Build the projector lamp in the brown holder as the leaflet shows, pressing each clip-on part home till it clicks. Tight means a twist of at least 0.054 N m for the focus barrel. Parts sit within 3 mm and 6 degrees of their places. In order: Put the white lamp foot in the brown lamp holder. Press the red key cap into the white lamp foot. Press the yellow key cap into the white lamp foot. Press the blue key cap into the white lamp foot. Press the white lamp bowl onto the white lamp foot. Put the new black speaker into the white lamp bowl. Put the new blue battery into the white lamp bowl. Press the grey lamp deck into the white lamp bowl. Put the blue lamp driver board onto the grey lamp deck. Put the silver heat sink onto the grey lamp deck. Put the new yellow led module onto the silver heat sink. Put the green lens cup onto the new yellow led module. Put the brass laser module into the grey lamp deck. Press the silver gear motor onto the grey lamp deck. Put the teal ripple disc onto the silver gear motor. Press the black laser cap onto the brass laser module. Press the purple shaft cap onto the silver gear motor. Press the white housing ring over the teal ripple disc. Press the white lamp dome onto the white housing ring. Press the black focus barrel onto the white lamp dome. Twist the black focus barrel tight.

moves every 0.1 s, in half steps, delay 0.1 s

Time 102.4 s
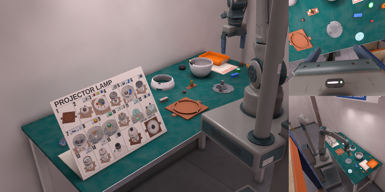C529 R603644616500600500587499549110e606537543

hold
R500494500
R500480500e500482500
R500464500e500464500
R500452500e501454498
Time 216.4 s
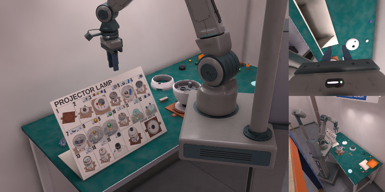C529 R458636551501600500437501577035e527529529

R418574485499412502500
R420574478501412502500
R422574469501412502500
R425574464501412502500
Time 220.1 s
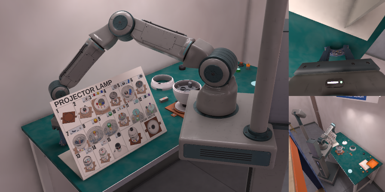C529 R410697520499600500461500408044e477584540

hold
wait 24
R500484500
R500464500
R500442500
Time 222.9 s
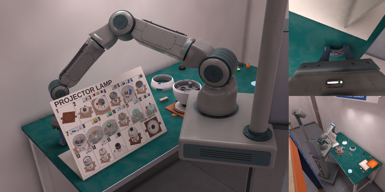C529 R410695520499600500461500408044e478582540

R500424500
R500402500498500501500
R500388500
R500380500
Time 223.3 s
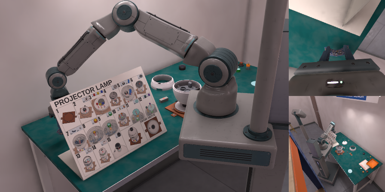C529 R410677520498600500460499408044e484571541

R500378500
R499376498
R500378500e532454497
R500386500
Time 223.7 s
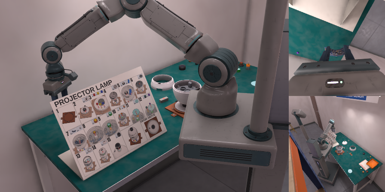C529 R410651520498600500460499408044e491559539

R500400500
R500416500
R500432500
R500450500
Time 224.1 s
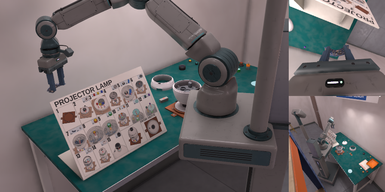C529 R411631520498600500460499408044e495553538

R500466500
R500484500
hold
R500500500
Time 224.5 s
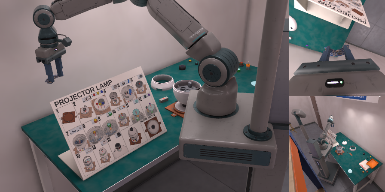C529 R410625520499600500460500408044e496552537

hold
hold
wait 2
B499500502
B495500512
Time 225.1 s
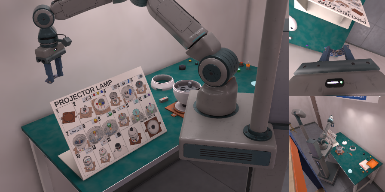C529 R411625519499600500461500408044e496552537

B488500530
R501498496 B481499549
B476499560
B474499562
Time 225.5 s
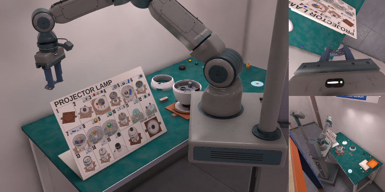C529 R416625498499600500472499404044e498552526

R502500502 B477499554
B483499541
B491500521
R496502504
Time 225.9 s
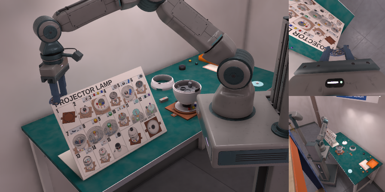C529 R425625477499600500484500401044e503552515

R496502506
R498500504
hold
hold
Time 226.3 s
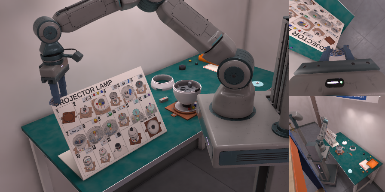C529 R425625479499600500483500401044e503552515

hold
hold
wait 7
R500498500
R502486502500502500500
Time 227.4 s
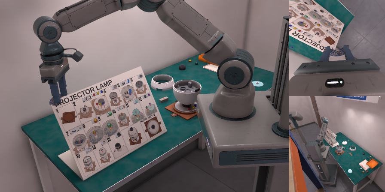C529 R425625479499600500483500401044e503552515

R508474504500506500500
R527472513500520500500
R547482526500538500500
R572496540500558500500
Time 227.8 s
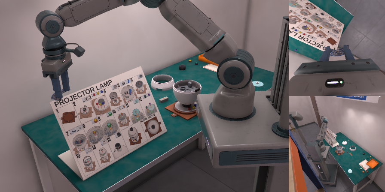C529 R430620481499600500469500405044e509546516

R591506551500574500500
R601512557498584500500
R603514559498586498500
R601514559498584498500
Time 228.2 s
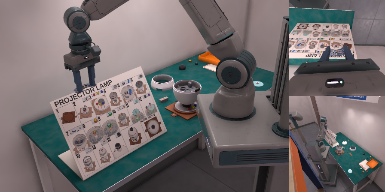C529 R450623493498600500422498437044e529532517

R599516559500584498500
R597518561500584498500
R597522563500584498500
R596526567498584498500
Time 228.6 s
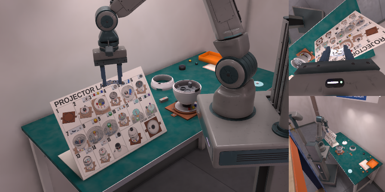C529 R471627506498600500400498494044e547523511

R594528567498584498500
R592528569500584498500
R592530571500584498500
R592530571500584498500
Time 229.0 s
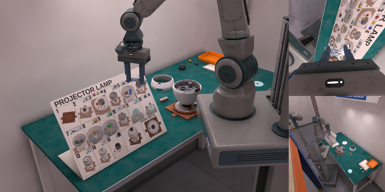C529 R493634522498600499420499560044e559520505

R590530574500584498500
R584530580500584498500
R578532584500584498500
R577534588500584498500
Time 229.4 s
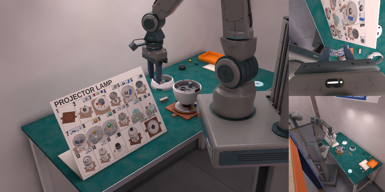C529 R509640537499600499463500593044e563520505

R575536590500582498500
R581540588500582500500
R586544586500584500500
R592544577500584498500
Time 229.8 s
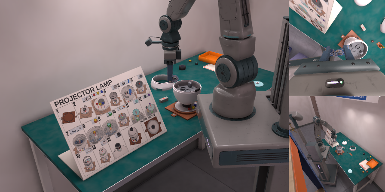C529 R528649557498600499531501595044e562521513

R592544571500582498500
R579544566500574498500e503516566
R563546559500560498500
R538552542500538498500
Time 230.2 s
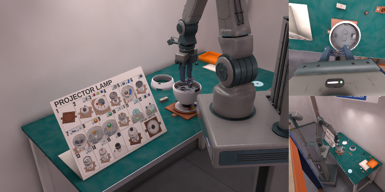C529 R544659570499600499572502569044e562524527

R517556521502518500500
R504548506502506500500
R500534500
R498518500
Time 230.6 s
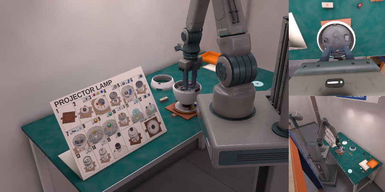C529 R545667571498600500576501565044e559529537

hold
hold
hold
hold
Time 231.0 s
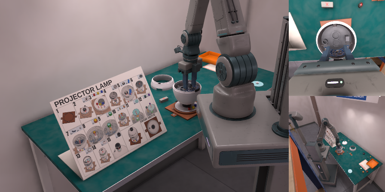C529 R544668571499600500575501566044e559529538

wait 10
R502506498500502498500
R502512498500504496500
R502516500
R500518500
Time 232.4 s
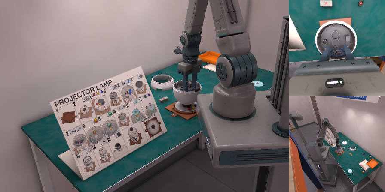C529 R545670571500600500577500564044e557530540

R500516500
R500512500
R500510500
R500508500
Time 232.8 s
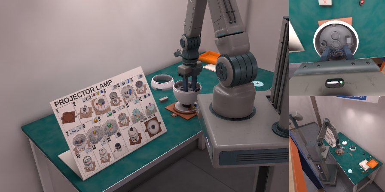C529 R545673571500600500577500564044e555532542

hold
hold
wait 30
R500504500500500500492
hold
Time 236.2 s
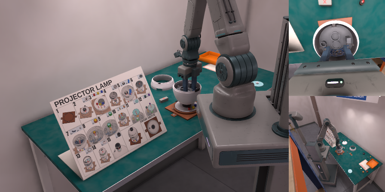C529 R545673571500600500577500564041e555532543

hold
hold
R500498500
R500486500
R500468500
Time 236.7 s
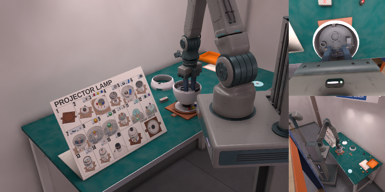C529 R545673571500600500577500564036e556532542

R498448500
R494438502
R471448514
R443466527500500500505
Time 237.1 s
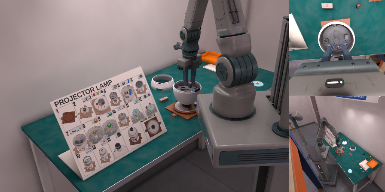C529 R543661572500600500577500564036e559527532

R414486542
R396500551
R389512554
R387522554
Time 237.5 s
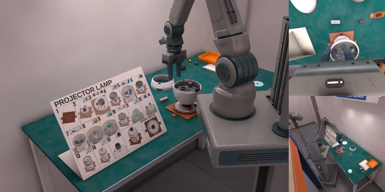C529 R522661582501600500577500564041e549531537

R389528554
R391532554
R391534554
R390536552
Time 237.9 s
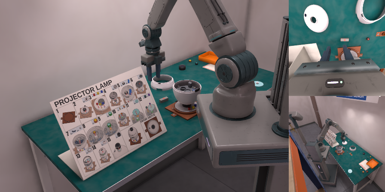C529 R499667593501600500577500564041e534543547

R392538552
R392540552
R395542553500498500500
R396544551
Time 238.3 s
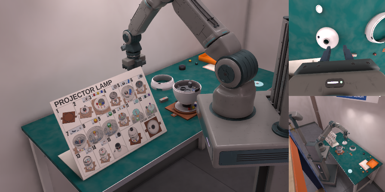C529 R476675604501600499576500564041e520560555

R402546549
R412546543
R428542536
R443536529
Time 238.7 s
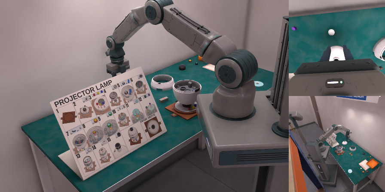C529 R458685613501600499576499565041e509581560

R459526522
R471518516
R484510509
hold
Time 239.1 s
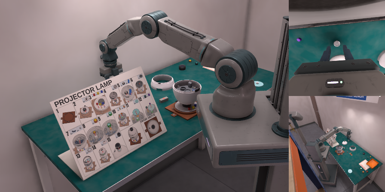C529 R451689617501600499576500565041e506592561

hold
hold
hold
R500514502
R500528504
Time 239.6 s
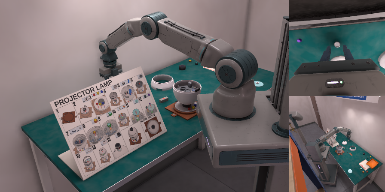C529 R451689617501600500576500565041e506592561

R500536504
R500530502
R500522500
R500514500
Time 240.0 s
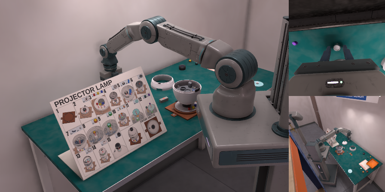C529 R451696618501600500576500565041e505597562

hold
R500502498
R500500498500500500460
hold
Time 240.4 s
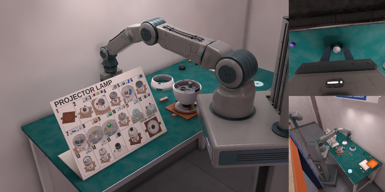C529 R451697617501600500576500565041e505598562

hold
hold
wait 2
R502484500
R508468498
